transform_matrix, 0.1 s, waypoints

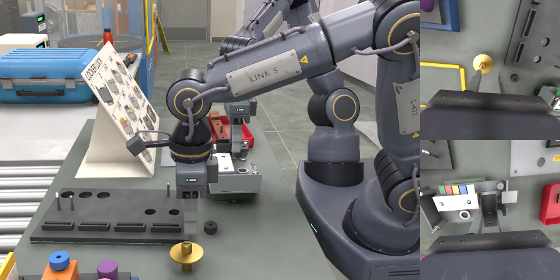R 353 -66 91, 0 0 -100, -2 -100 0, 31. L 480 256 91, 0 0 -100, -2 -100 0, 38. Base. Camera 515 888 505, -10 -92 -39, -100 10 2
right matrix: 1.000 -0.015 0.002 0.353 -0.015 -1.000 0.003 -0.066 0.002 -0.003 -1.000 0.091; gripper: 0.031
left matrix: 1.000 -0.025 0.001 0.480 -0.025 -1.000 -0.002 0.256 0.001 0.002 -1.000 0.091; gripper: 0.038
base: 0.000 0.000 0.000

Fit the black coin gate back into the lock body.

right matrix: 1.000 -0.028 0.002 0.354 -0.028 -1.000 0.006 -0.066 0.002 -0.006 -1.000 0.092; gripper: 0.001
left matrix: 1.000 -0.031 0.000 0.485 -0.031 -1.000 0.002 0.269 0.000 -0.002 -1.000 0.087
